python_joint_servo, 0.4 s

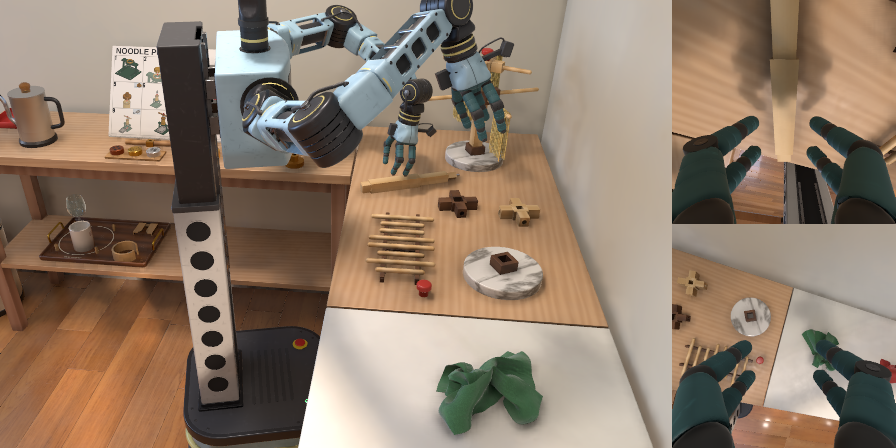R joints 144 72 -108 106 -83 103 -60, 452 -372 431, 37 -12 -92, 1 -99 14, 66, tips 19 -41 131, 19 41 131, -19 41 131, -19 -41 131. L joints 95 41 -117 97 -78 72 -32, 432 179 72, -21 -2 -98, 12 -99 0, 52, tips 19 34 131, 19 -34 131, -19 -34 131, -19 34 131. Torso joints 675. Base. Camera 27 -1419 897, 12 84 -53, 99 -14 0
right.servo_j([2.512, 1.255, -1.893, 1.858, -1.456, 1.794, -1.055])
right.gripper.move(0.066)
right.move_thumb(0.019, -0.041, 0.131)
right.move_index(0.019, 0.041, 0.131)
right.move_middle(-0.019, 0.041, 0.131)
right.move_ring(-0.019, -0.041, 0.131)
left.servo_j([1.664, 0.714, -2.044, 1.699, -1.358, 1.261, -0.554])
left.gripper.move(0.052)
left.move_thumb(0.019, 0.034, 0.131)
left.move_index(0.019, -0.034, 0.131)
left.move_middle(-0.019, -0.034, 0.131)
left.move_ring(-0.019, 0.034, 0.131)
torso.move(0.675)
base.move(0.000, 0.000, 0.000)

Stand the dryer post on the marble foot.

right.servo_j([2.511, 1.254, -1.894, 1.858, -1.457, 1.793, -1.056])
right.move_index(0.019, 0.042, 0.131)
left.servo_j([1.604, 0.688, -2.058, 1.652, -1.388, 1.207, -0.567])
left.move_middle(-0.019, -0.033, 0.131)
